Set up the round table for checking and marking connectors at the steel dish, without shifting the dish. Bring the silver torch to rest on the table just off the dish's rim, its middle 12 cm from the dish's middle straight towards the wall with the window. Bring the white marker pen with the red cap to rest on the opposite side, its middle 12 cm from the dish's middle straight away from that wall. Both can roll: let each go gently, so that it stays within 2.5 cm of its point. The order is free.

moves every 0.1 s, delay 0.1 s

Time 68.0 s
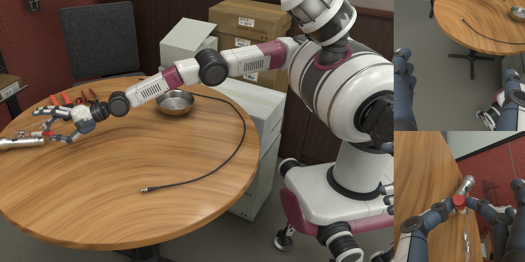C536 R386663471408531476463410523011t500485644i523577645m500514646r477578645e513622507 L592607366421552533537498593126t500576645i523426647m500426647r477426647e695628369

R503507499
R502507499
R502505499
R501504499
R500503500500500499500
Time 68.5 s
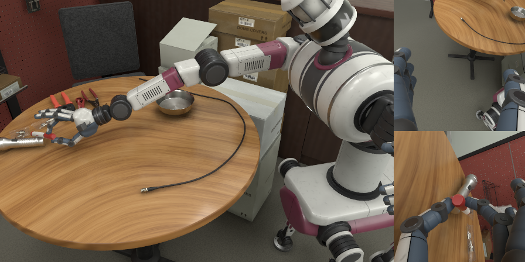C536 R387665470408531476464410523012t500485644i523577645m500514646r477578645e513622506 L592607366421552533537498593126t500576645i523426647m500426647r477426647e695628369

R500502500
hold
hold
hold
hold
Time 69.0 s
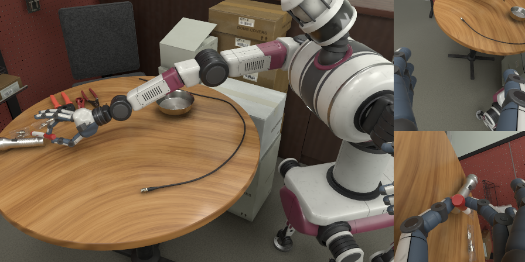C536 R387665470408531476464410523012t500485644i523577645m500514646r477578645e513622506 L592607366421552533537498593126t500576645i523426647m500426647r477426647e695628369

hold
hold
hold
Re498500505
hold
